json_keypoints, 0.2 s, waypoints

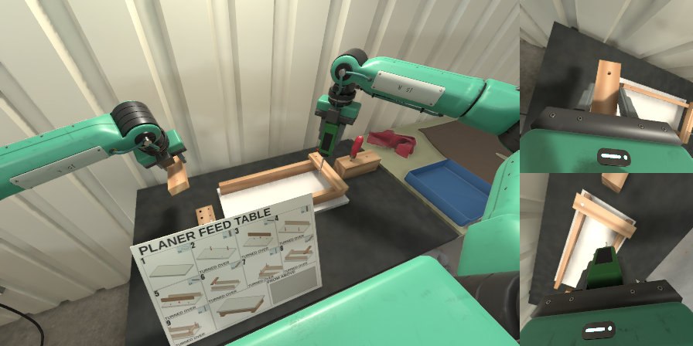R 563 -424 286, 0 -1 -100, -80 -61 1, 42. L 648 52 254, 42 -12 -90, 13 -97 19, 43. Base. Head -20 45. Camera 134 -30 664, 66 -25 -71, -35 -94 0
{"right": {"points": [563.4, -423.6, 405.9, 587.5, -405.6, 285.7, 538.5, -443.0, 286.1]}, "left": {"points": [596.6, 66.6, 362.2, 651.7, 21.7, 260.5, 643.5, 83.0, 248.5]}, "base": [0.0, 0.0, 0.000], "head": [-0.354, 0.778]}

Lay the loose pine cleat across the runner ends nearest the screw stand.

{"right": {"points": [580.2, -396.9, 406.6, 599.0, -378.1, 286.7, 563.3, -415.5, 286.5]}, "left": {"points": [591.9, 16.7, 336.7, 649.4, -19.6, 234.2, 640.3, 32.1, 224.8]}, "base": [-0.1, -0.1, 0.000]}
